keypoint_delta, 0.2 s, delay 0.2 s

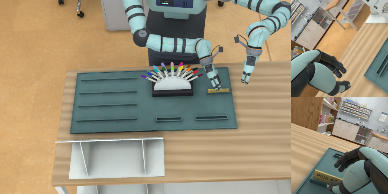R 265 1544 1135, 47 84 -28, -15 -23 -96, 31, tips 13 17 104, 20 61 105, 5 61 105. L 345 1352 1023, 0 100 0, 25 0 97, 16, tips 12 -25 104, 20 -53 105, 5 -53 105. Base. Camera 1605, -5 82 57, 100 6 0

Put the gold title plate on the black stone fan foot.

R498502499500500504498498496t500500500m500500500 L499499500t500500500i500500500m500500500 B500500500
